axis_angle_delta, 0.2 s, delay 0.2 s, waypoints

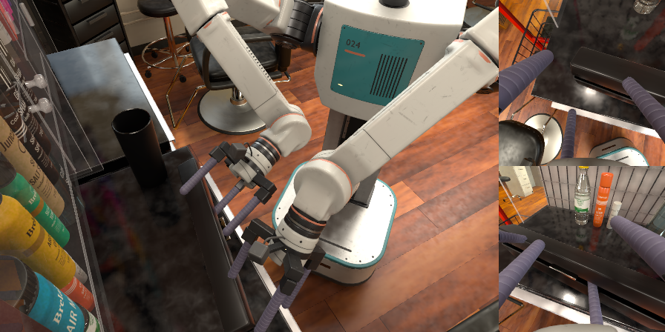R 640 -187 127, 90 -32 -30, 0 -69 73, 116. L 748 -23 98, 66 -17 -73, -21 -98 4, 116. Camera 939 68 707, -58 -31 -76, -45 89 -2

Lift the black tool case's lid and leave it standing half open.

right position: 0.6 -0.4 1.4; rotation: 0.97 0.20 0.13 1.2
left position: -4.1 4.1 2.7; rotation: -0.75 -0.66 -0.08 2.9
